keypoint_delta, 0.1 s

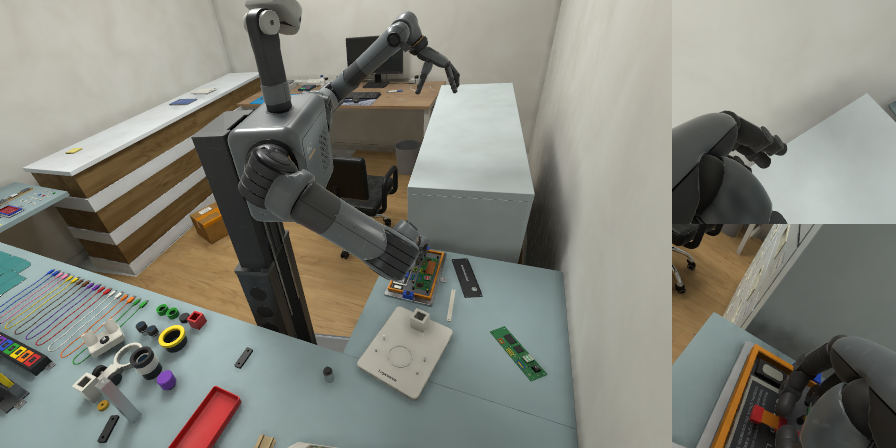R 171 848 925, 0 100 0, 56 0 83, 0, tips 16 36 108, 25 57 110, 6 45 63, -13 42 57. L 296 352 1209, 0 100 0, -98 0 21, 96, tips 17 13 122, 29 -106 123, 6 -107 125, -18 -107 121. Base. Camera 877, -7 58 81, 99 12 0

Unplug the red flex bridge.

R500501501500500498500500498t505520488i499481486m500500501r500500500 L500500500 B500500500
